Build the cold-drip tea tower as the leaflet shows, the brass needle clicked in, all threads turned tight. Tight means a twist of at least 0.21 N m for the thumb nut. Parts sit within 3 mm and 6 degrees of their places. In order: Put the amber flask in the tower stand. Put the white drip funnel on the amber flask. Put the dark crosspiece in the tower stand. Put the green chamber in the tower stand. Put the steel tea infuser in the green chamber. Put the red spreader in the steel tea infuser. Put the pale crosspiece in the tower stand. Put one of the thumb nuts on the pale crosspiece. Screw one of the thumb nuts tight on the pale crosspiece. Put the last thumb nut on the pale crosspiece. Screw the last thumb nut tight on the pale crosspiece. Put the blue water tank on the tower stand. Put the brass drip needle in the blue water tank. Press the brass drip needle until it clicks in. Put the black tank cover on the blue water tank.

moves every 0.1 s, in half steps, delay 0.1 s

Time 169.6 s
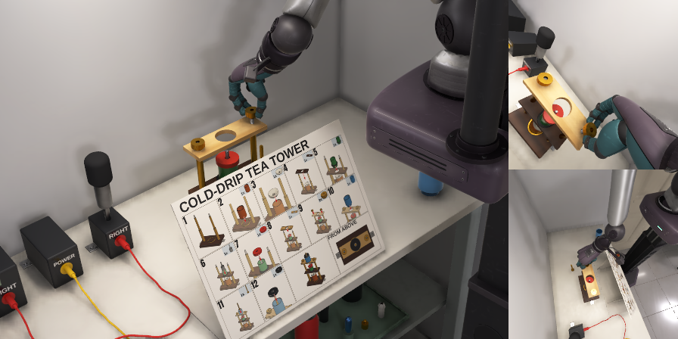C536 R489723608507599508419501559019t516528624i524563625m506562625r490543556l478542551e554597609

R502514498
R502516498
R502512500
hold
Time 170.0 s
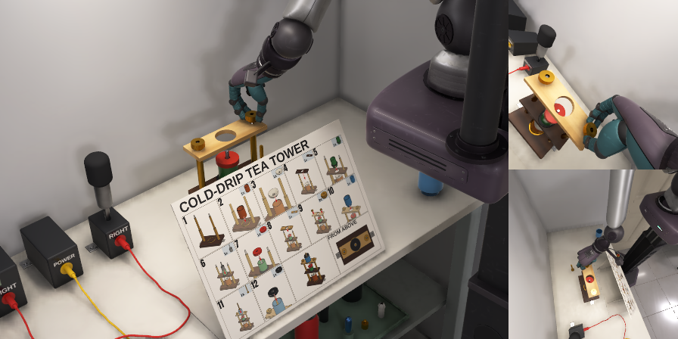C536 R489726607507599508419501559019t515528624i524562625m506562625r490543556l478542551e553599611

R502498498
hold
hold
hold
hold
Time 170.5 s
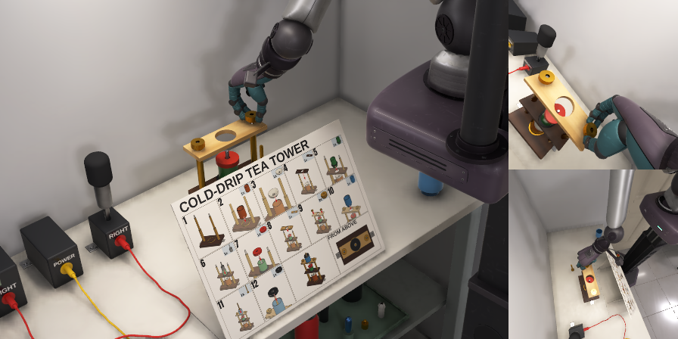C536 R489725607507599508419501559019t515528624i524562625m506562625r490543556l478542551e553599610

hold
R504500501497500504500t501511497i499494498m501496499
R504500501495498505500t500504499i500498499m500499499
R504500501493496507500t500499500i500501500m500501500
R504500501490494508500t500497500i500503500m499503500
R504498501490488508500t500495500i500505500m500505500
